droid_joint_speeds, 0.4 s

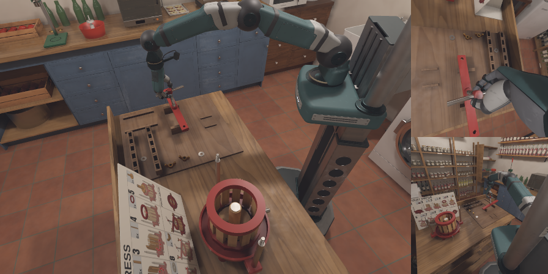R joints -9 61 48 71 -65, 692 75 195, -17 -58 -80, 22 77 -60, 13, tips 15 35 123, 25 65 125, 6 62 125. Torso joints 753. Base. Camera 330 877 774, 18 -68 -71, -98 -21 -5

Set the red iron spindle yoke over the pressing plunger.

[-0.10, -0.34, 0.31, -0.01, 0.11, 1.00, -0.004, 0.005, -0.001, 0.000, -0.003, 0.000, 0.000, -0.003, -0.002, 0.000, 0.000, 0.000, 0.000]
